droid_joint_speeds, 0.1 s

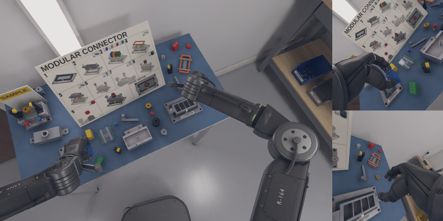R joints 103 42 -115 87 62 -69 89, 633 -276 979, 1 0 -100, 81 -58 1, 41, tips 13 12 104, 20 66 105, 5 66 105, -8 34 56, -18 33 51. L joints 106 51 -115 129 51 -69 89, 474 156 977, 0 -1 -100, -100 0 0, 29, tips 13 -18 104, 19 -60 105, 5 -60 105, -9 -36 47, -18 -35 43. Torso joints 725. Base. Camera 296 -56 1711, 33 -12 -94, -24 -97 4

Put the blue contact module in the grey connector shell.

[0.01, 0.01, 0.00, 0.02, 0.00, 0.00, 0.01, 0.49, 0.000, 0.000, 0.000, 0.000, 0.000, 0.000, 0.000, 0.000, 0.000, 0.000, 0.000, 0.000, 0.000, 0.000, 0.000, 0.01, -0.02, 0.00, 0.02, 0.01, -0.06, 0.01, 0.83, 0.000, 0.000, 0.000, 0.000, 0.000, 0.000, 0.000, 0.000, 0.000, 0.000, 0.000, 0.000, 0.000, 0.000, 0.000, 0.000, 0.020, -0.158, 0.21]
